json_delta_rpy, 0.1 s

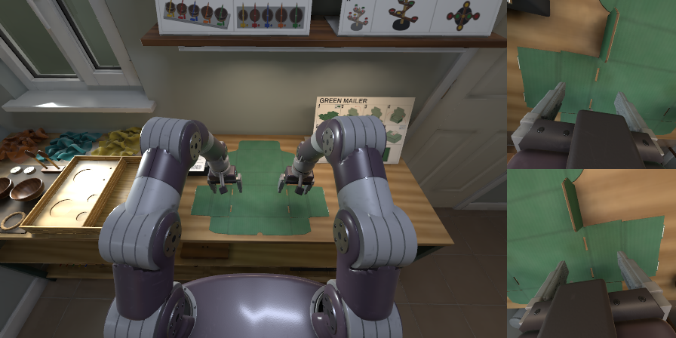R 491 -157 60, 5 7 -100, -1 -100 -7, 94. L 494 104 59, 5 -7 -100, -1 -100 7, 94. Base. Head 0 50. Camera 21 0 748, 64 0 -77, 0 -100 0

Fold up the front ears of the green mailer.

{"right": {"position": {"x": -22.3, "y": -3.9, "z": -2.5}}, "left": {"position": {"x": -21.9, "y": 4.1, "z": -2.2}, "rotation": {"roll": 0.1, "pitch": 0.2, "yaw": 0.1}}}
